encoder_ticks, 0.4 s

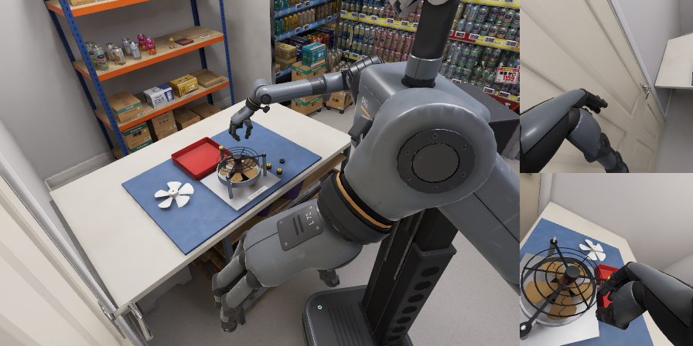R joints -27 61 15 108 66 -49 -4, 432 -535 191, -1 2 -100, 100 7 -1, 21, tips 17 29 123, 25 66 124, 6 66 124, -13 40 66. L joints -5 88 50 121 94 -97 28, 429 415 615, 0 0 -100, -100 0 0, 96, tips 17 13 122, 29 -106 123, 6 -107 125, -18 -107 121. Torso joints 863. Base. Camera 459 601 946, -6 -76 -65, -99 12 -5
1738,2739,2217,3273,2800,1488,1997,21,17,29,123,25,66,124,6,66,124,-13,40,66,1990,3048,2620,3423,3115,939,2372,96,17,13,122,29,-106,123,6,-107,125,-18,-107,121,863,0,0,2048

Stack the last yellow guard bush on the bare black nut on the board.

2024,2775,2062,3048,2964,1424,1733,21,17,28,124,25,67,124,6,66,125,-13,40,67,1990,3047,2621,3424,3115,937,2372,96,17,13,122,29,-106,123,6,-107,125,-18,-107,121,863,0,0,2048
